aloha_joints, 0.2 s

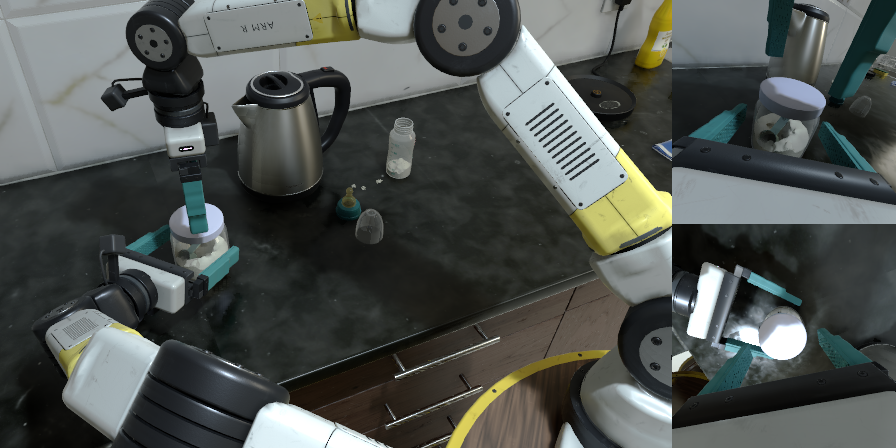R joints 15 46 24 63 153 -76 153, 727 -213 135, 0 1 -100, 60 -80 -1, 100. L joints 3 71 22 65 55 58 57, 728 -203 51, -3 -96 -28, -100 3 1, 110. Camera 309 355 712, 24 -70 -67, -93 -35 3
[0.055, 1.231, 0.385, 1.137, 0.963, 1.008, 0.988, 1.00, 0.260, 0.798, 0.425, 1.101, 2.676, -1.324, 2.673, 0.91]

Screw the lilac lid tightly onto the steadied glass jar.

[0.093, 1.183, 0.379, 1.169, 0.952, 1.043, 0.998, 1.00, 0.244, 0.780, 0.432, 1.032, 2.687, -1.410, 2.657, 0.91]
